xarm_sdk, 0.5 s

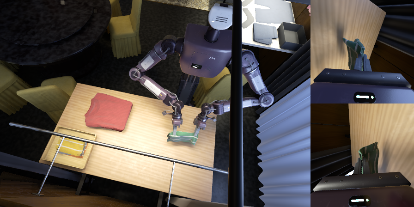R 484 -79 1029, 68 8 -73, -72 -12 -68, 3. L 461 70 1028, 65 -12 -75, 76 13 64, 4. Base. Camera 905 -188 2265, -45 -5 -89, -19 98 4
right.set_servo_cartesian([484.1, -79.3, 1028.6, -137.0, -1.4, -82.0])
right.set_gripper_position(27)
left.set_servo_cartesian([461.0, 70.0, 1028.5, 139.6, 9.9, 91.2])
left.set_gripper_position(28)
base.move(0.0, 0.0, 0.0)

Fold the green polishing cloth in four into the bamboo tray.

right.set_servo_cartesian([493.0, -80.5, 1056.7, -132.0, -1.0, -91.8])
right.set_gripper_position(35)
left.set_servo_cartesian([494.9, 71.6, 1057.2, 131.4, 6.9, 81.8])
left.set_gripper_position(40)
